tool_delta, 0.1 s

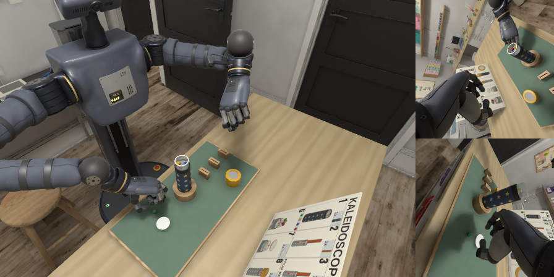R -161 668 376, 20 93 -30, 84 0 54, 15, tips 18 26 107, 17 68 108, 6 44 74, -9 40 66, -21 39 60. L 92 454 507, 36 91 -22, 52 0 85, 10, tips 17 -29 107, 17 -65 108, 7 -43 74, -10 -40 66, -22 -39 59. Camera 730, 1 70 71, 100 -1 0

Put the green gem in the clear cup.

R509499523502499505501i500501500m500500500r500500500l500500500 L500500500t500500500i500499500m500500499r500500500l500500499
